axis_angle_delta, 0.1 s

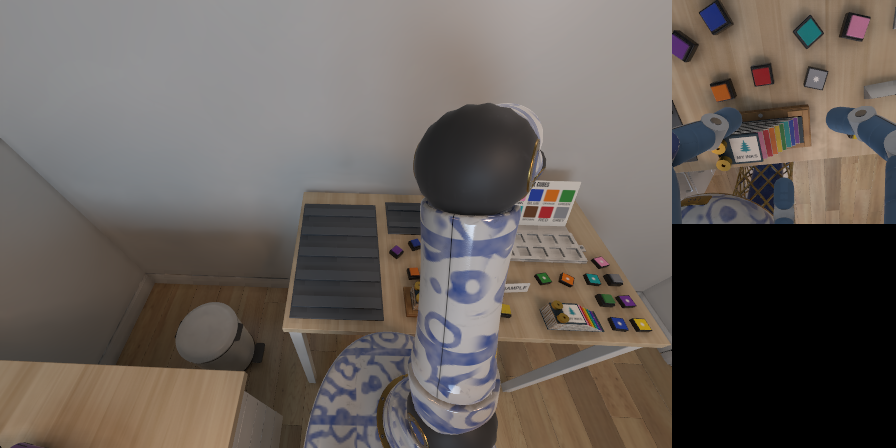R 413 -160 169, 0 -1 -100, -61 -79 1, 73, tips 0 -45 146, 39 22 146, -39 22 147. Base. Camera 16 153 743, 62 1 -78, 2 -100 0

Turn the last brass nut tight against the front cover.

done
